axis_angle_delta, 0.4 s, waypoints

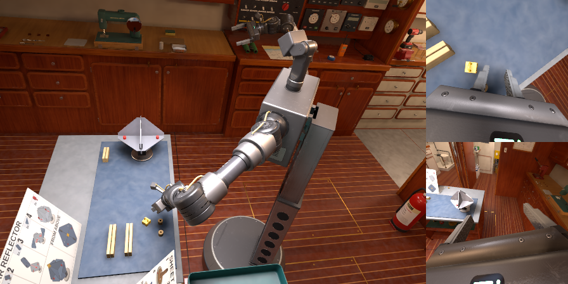R 462 -451 1417, 81 48 -35, 58 -74 34, 110. L 432 423 898, 50 -12 -86, -23 -97 0, 34. Base. Camera -5 1141 2018, 23 -73 -64, -91 -40 13

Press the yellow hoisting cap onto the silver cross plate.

left position: 0.8 0.9 0.4; rotation: -0.41 -0.16 0.90 1.1
base: 0.0 0.0 0.0
